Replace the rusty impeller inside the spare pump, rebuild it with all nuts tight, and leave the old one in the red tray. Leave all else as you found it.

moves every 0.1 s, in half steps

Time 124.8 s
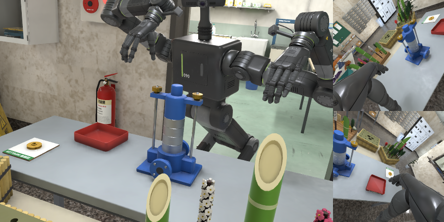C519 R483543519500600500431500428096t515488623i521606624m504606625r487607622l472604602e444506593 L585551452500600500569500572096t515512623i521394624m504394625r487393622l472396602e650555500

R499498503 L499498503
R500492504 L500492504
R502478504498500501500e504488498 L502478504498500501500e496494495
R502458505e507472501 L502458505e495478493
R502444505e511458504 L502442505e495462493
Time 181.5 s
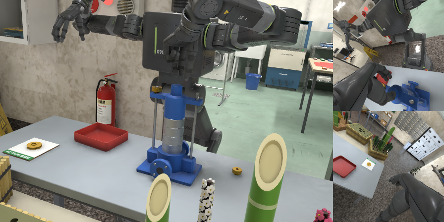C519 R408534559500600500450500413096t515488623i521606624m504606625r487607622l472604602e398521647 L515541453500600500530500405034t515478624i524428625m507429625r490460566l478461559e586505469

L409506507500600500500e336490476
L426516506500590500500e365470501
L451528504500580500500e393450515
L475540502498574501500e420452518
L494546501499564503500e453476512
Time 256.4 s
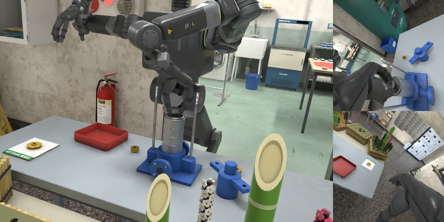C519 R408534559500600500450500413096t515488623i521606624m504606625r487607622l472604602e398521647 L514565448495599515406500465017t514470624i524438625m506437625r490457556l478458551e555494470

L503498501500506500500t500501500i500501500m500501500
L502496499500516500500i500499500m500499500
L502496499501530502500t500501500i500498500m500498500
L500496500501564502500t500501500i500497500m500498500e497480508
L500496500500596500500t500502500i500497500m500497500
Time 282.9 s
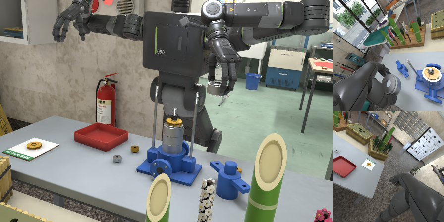C519 R409534559500600500450500413096t515488623i521606624m504606625r487607622l472604602e398521647 L546552462500600500461500592052t515486624i524418625m506419625r490457556l478458551e613497486

L534604513500522500500
L520610506500520500500
L507612501501516497500e513558499
Re499498498 L500614500501512497500e503560492
L497614499500506500500e493552488
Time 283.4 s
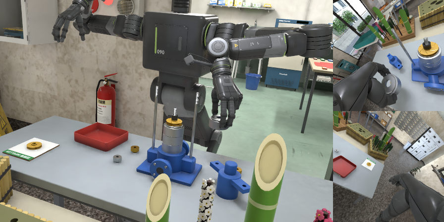C519 R409534559500600500450500413096t515488623i521606624m504606625r487607622l472604602e398521647 L550580463501600501475500597052t515486624i524418625m506419625r490457556l478458551e620514488

L499612498e486544484
L499608498
L499602498e478540479
L499586498e477540484
L500568500e484530488
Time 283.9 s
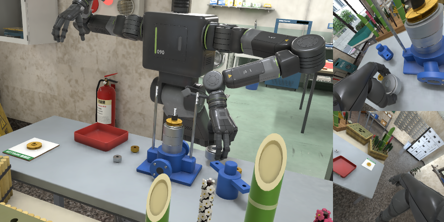C519 R408534559500600500450500413096t515488623i521606624m504606625r487607622l472604602e398521647 L550605463500600500475500597052t515486624i524418625m506419625r490457556l478458551e616524483

L500542500e487514490
L500526500
L499512498
L499504498
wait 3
Lt502481498i499510499m499509499
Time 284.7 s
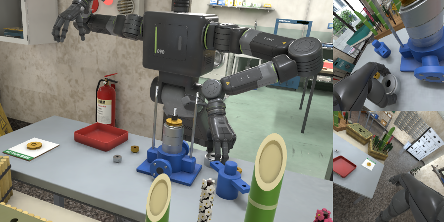C519 R409534559500600500450500413096t515488623i521606624m504606625r487607622l472604602e398521647 L550610463500600500475500597052t515486624i524418625m506419625r490457556l478458551e613526482

Lt501492500i500504500m500504500
Lt500501500i500499500m500499500
hold
Lt500501500i500498500m500498500
Lt500501500i500498500m500498500
Lt500504500i500495500m500495500
Lt500506500m500495500r500501502l500501501
Lt500504500i500498500m500497500r500502506l500502505
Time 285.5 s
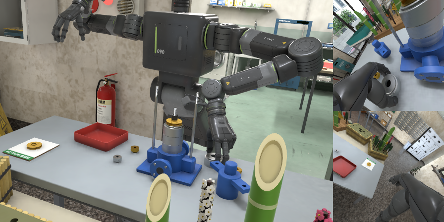C519 R409534559500600500450500413096t515488623i521606624m504606625r487607622l472604602e398521647 L550610463500600500475500597065t515493624i524412626m506413625r490458557l478459551e613526482

Lr500502505l500502504
Lr500503505l501501506
L500484500r500502503
L500464500r500501503l501500504
L499432498l500500502
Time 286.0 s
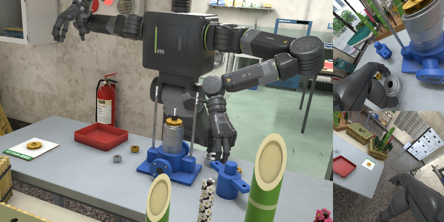C519 R408534559500600500450500413096t515488623i521606624m504606625r487607622l472604602e398521647 L550606463500600500475500597066t515494624i524413626m506413625r490461564l479461558e615526483

L499408498r500500502
L499388498r500499501l500500501
L500382500r500499501
L500382500500498500500r500499501
Re500502500 L499382498500494500500e509466509
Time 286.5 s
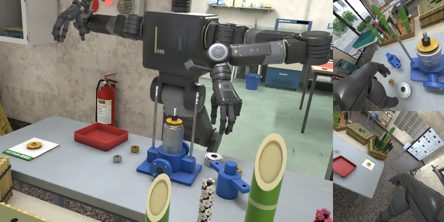C519 R409534559500600500450500413096t515488623i521606624m504606625r487607622l472604602e398521647 L550581463500600500474500597066t515494624i524413626m506413625r490460565l478461560e621520488

L497382497500490500500
L491382495500484500500
L481386491502480499500
L465390485502478499500e441440461
L443406475502478499500e421420456
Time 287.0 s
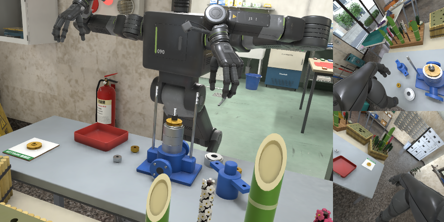C519 R409534559500600500450500413096t515488623i521606624m504606625r487607622l472604602e398521647 L545551461499600500460500592066t515494624i524413626m506413625r490460566l479461560e615509484

L422424467499476498500e403402458
L406446461499476498500e386396465
L397466456500478500500e378400477
L396488454500480500500e377410489
L403504458500482500500e384440490
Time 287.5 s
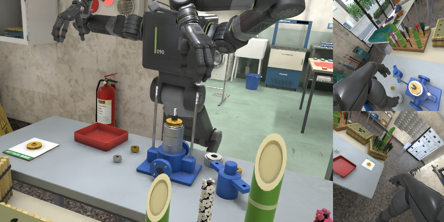C519 R408534559500600500450500413096t515488623i521606624m504606625r487607622l472604602e398521647 L524541453500600500445500583066t515494624i524413626m506413625r490460566l479461560e588485477

L430520470498488501500e415474490
L464532483
L490526491
L501512497501500502500
hold
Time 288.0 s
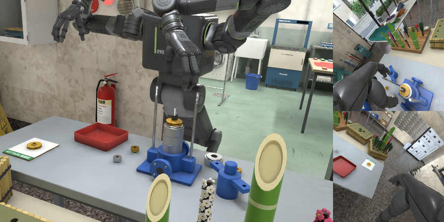C519 R408534559500600500450500413096t515488623i521606624m504606625r487607622l472604602e398521647 L515546448500600500440500580066t515494624i524413626m506413625r490460566l479461560e576483475

hold
hold
L502518499500494500500t500502500i500498500m500498500
L504540498500488500500
L504568498
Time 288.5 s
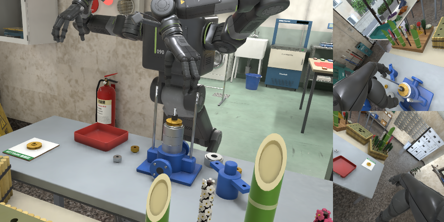C519 R408534559500600500450500413096t515488623i521606624m504606625r487607622l472604602e398521647 L515549449500600500437500578068t515495624i524411626m506412625r490460566l479461560e575485474

L504586498
L502596499e485540480
L502596499e481538482
L502586499
L503574501
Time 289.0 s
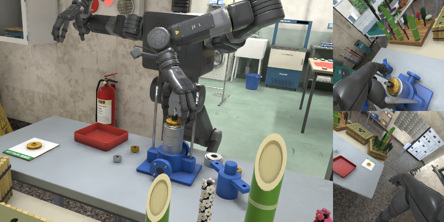C519 R408534559500600500450500413096t515488623i521606624m504606625r487607622l472604602e398521647 L515573449500600500436500577069t515496624i524411626m506411625r490460566l479461560e571494469

L503554501
L502536499
L502516499
hold
hold
hold
